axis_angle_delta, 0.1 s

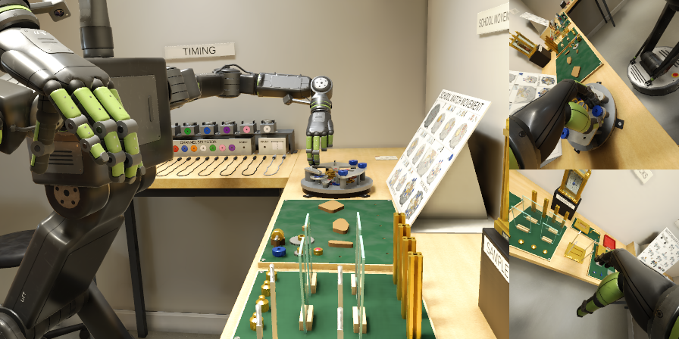R 350 -457 254, 0 0 -100, 100 0 0, 96, tips 15 -12 123, 21 106 124, 4 106 125, -13 107 122, -28 104 102. L 351 495 67, 0 0 -100, -15 99 0, 23, tips 15 -27 125, 24 -65 126, 6 -66 125, -10 -43 56, -22 -42 51. Base. Camera 684 -835 344, -36 91 -21, 93 35 -5

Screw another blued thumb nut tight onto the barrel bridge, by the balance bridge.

right position: -0.1 0.0 0.0; rotation: -0.13 -0.99 -0.03 0.1
left position: -0.2 0.0 0.0; rotation: 0.00 0.00 1.00 23.4; gripper: 2.5; thumb: 0.0 0.0 0.0; index: 0.0 -0.2 0.0; middle: 0.0 0.1 0.0; ring: 0.0 0.1 0.0; little: 0.1 0.0 0.0
base: 0.0 0.0 0.0
